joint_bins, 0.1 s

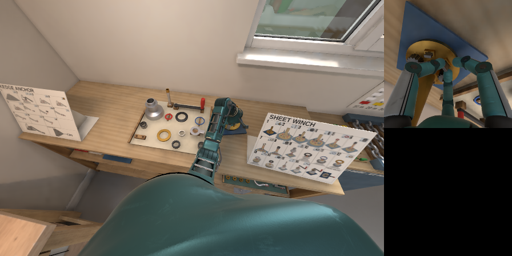R joints 39 35 79 -37 -85 -119, 462 -401 51, 13 -13 -98, 24 97 -10, 16, tips 0 -15 152, 16 9 152, -13 7 151. Torso joints 621. Base. Camera 97 -24 704, 53 -19 -83, -33 -94 0

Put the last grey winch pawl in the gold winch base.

128 128 128 128 128 128 1 128 128 128 128 128 128 128 128 128 128 128 128 128
